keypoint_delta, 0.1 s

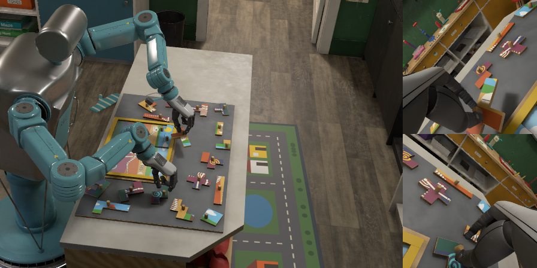R -51 1219 1288, 0 100 0, 93 0 -37, 13, tips 15 27 125, 15 66 126, 6 43 74. L 2 1187 1559, 1 100 0, -94 1 33, 1, tips 15 -34 124, 16 -57 125, 6 -44 69. Base. Camera 1271, 4 61 79, 100 -6 0

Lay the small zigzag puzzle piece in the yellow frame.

R500500500t500500500i500499500m500500500 L460500533500501492494501507t500497499i500503499m500500501
